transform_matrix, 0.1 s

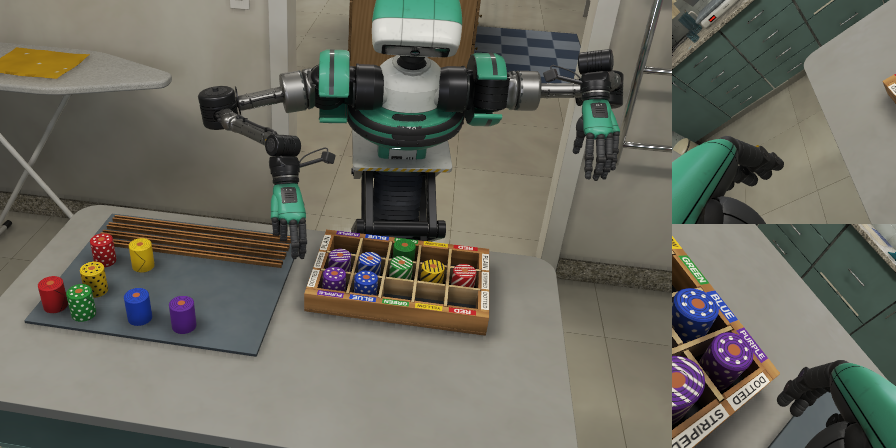R 527 -284 113, 0 -1 -100, 99 17 0, 70, tips 15 4 124, 23 90 126, 6 89 125, -10 40 66, -22 39 59. L 443 363 292, 0 0 -100, -100 0 0, 96, tips 15 12 123, 21 -106 124, 4 -106 125, -13 -107 122, -28 -104 102. Base. Camera 1873 -212 1057, -83 1 -55, 0 100 2
right matrix: -0.172 0.985 0.002 0.527 0.985 0.172 -0.006 -0.284 -0.006 0.001 -1.000 0.113; gripper: 0.070; thumb: 0.015 0.004 0.124; index: 0.023 0.090 0.126; middle: 0.006 0.089 0.125; ring: -0.010 0.040 0.066; little: -0.022 0.039 0.059
left matrix: 0.000 -1.000 -0.001 0.443 -1.000 0.000 -0.001 0.363 0.001 0.001 -1.000 0.292; gripper: 0.096; thumb: 0.015 0.012 0.123; index: 0.021 -0.106 0.124; middle: 0.004 -0.106 0.125; ring: -0.013 -0.107 0.122; little: -0.028 -0.104 0.102
base: 0.000 0.000 0.000

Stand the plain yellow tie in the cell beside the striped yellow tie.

right matrix: -0.112 0.994 0.001 0.522 0.994 0.112 -0.006 -0.339 -0.006 0.001 -1.000 0.113; thumb: 0.015 0.004 0.125; little: -0.021 0.039 0.059
left matrix: 0.000 -1.000 -0.001 0.443 -1.000 0.000 0.000 0.363 0.000 0.001 -1.000 0.293
